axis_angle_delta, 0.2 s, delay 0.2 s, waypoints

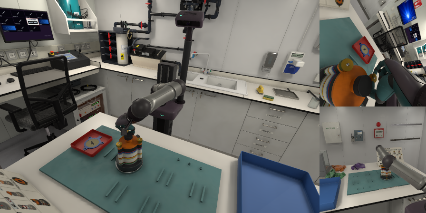R 581 82 164, -34 -1 -94, 3 -100 0, 9, tips 17 30 106, 17 64 109, 6 45 63, -10 43 56, -22 42 51. Base. Camera 1087 473 661, -81 -35 -47, -43 90 6

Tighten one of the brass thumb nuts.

position: 0.0 -0.1 0.0; rotation: -0.16 0.00 0.99 0.6; gripper: 1.8; thumb: -0.1 -0.8 0.1; index: -0.1 0.7 0.0; middle: 0.0 0.0 0.2; ring: 0.0 -0.1 0.2; little: 0.1 -0.1 0.1
base: 0.0 0.0 0.0
